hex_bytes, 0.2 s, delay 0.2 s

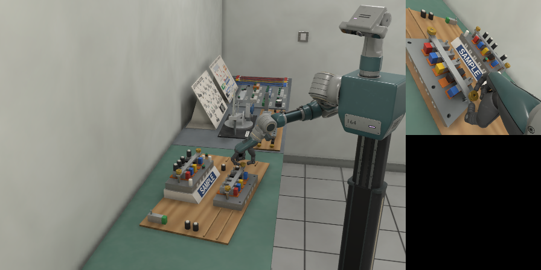R 176 876 1770, 0 100 -1, -99 0 -11, 18, tips 17 25 106, 18 70 108, 6 44 65, -10 42 57, -21 40 52. Base. Camera 959, 0 38 93, 100 1 0

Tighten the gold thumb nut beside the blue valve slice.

7F680B8038047F446ED0A8008008008008008008007FD814800800800800800800800800800
